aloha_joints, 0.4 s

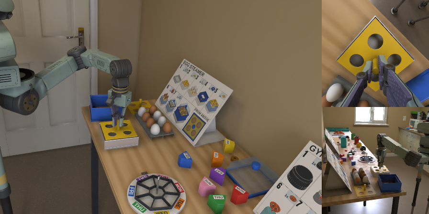R joints -34 103 72 120 70 99 60, 572 -187 87, 0 0 -100, -50 86 0, 12. Torso joints 618. Base. Camera 78 -1104 716, 55 70 -46, 82 -57 11
[-0.587, 1.792, 1.260, 2.089, 1.225, 1.726, 1.051, 0.10, 0.618, 0.000, 0.000, 0.000]

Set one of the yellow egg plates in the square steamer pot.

[-0.592, 1.772, 1.290, 2.109, 1.257, 1.705, 1.047, 0.06, 0.619, 0.000, 0.000, 0.000]
